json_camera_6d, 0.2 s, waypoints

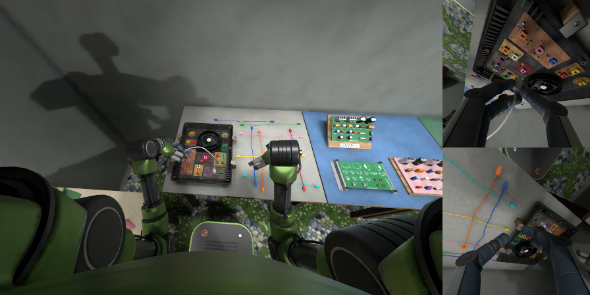R 161 63 665, -32 34 88, -81 39 -44, 27, tips 0 -21 146, 12 16 146, -12 31 146. L -170 31 736, 59 31 75, -44 -66 62, 0, tips 0 11 147, 12 -9 144, -12 3 138. Base. Camera 792, 0 -52 -85
{"right": {"position": [0.161, 0.063, 0.665], "rotation": [0.495, 0.856, -0.148, -0.808, 0.390, -0.442], "gripper": 0.027, "thumb": [0.000, -0.021, 0.146], "index": [0.012, 0.016, 0.146], "middle": [-0.012, 0.031, 0.146]}, "left": {"position": [-0.170, 0.031, 0.736], "rotation": [-0.678, 0.690, 0.253, -0.437, -0.655, 0.616], "gripper": 0.000, "thumb": [0.000, 0.011, 0.147], "index": [0.012, -0.009, 0.144], "middle": [-0.012, 0.003, 0.138]}, "base": [0.000, 0.000, 0.000]}

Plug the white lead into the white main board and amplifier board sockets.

{"right": {"position": [0.235, 0.087, 0.673], "rotation": [0.394, 0.873, -0.288, -0.896, 0.294, -0.333], "gripper": 0.028, "thumb": [0.000, -0.021, 0.146], "index": [0.012, 0.016, 0.146], "middle": [-0.012, 0.030, 0.146]}, "left": {"position": [-0.155, 0.047, 0.752], "rotation": [-0.660, 0.701, 0.269, -0.433, -0.648, 0.627], "gripper": 0.000, "thumb": [0.000, -0.009, 0.137], "index": [0.012, 0.015, 0.130], "middle": [-0.012, 0.005, 0.136]}, "base": [0.000, 0.000, 0.000]}
